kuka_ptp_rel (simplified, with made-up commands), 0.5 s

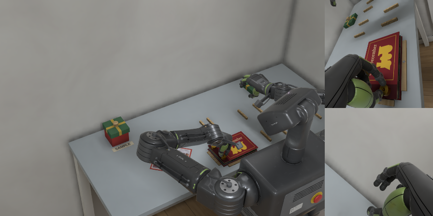R joints 81 69 -87 119 16 -50 71, 570 -287 992, 56 -8 -82, 82 12 55, 40, tips 14 19 125, 24 75 125, 6 75 126, -10 40 66, -21 40 59. L joints 91 21 -109 108 57 -41 45, 414 -64 847, 1 -1 -100, -51 86 -1, 0, tips 7 -40 122, 23 -56 123, 7 -45 69, -10 -41 62, -21 -41 56. Torso joints 380. Base. Camera -649 836 2250, 67 -38 -64, -50 -87 0

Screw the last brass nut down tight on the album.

R: PTP_REL {A1 0.02, A2 0.00, A3 0.00, A4 0.07, A5 0.00, A6 -0.07, A7 0.00}
R: GRIP(40.1)
L: PTP_REL {A1 0.00, A2 0.05, A3 0.01, A4 0.08, A5 -0.05, A6 -0.01, A7 0.03}
L: GRIP(4.8)
L: SET_thumb({thumb_x -9.8, thumb_y 16.8, thumb_z 3.4})
L: SET_index({index_x 6.3, index_y -14.9, index_z 3.7})
